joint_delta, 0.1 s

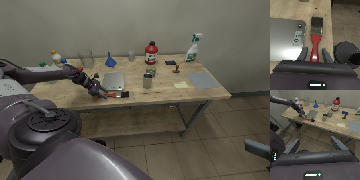R joints 82 72 -32 139 -66 34 -71, 347 -80 399, 25 76 -60, 95 -30 1, 110. L joints 63 101 -96 84 -32 41 -138, 386 548 22, 45 -46 -77, -70 -71 0, 50. Torso joints 782. Camera 116 54 595, 54 45 -71, 64 -77 0

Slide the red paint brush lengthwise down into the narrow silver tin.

L499497495500509498503500
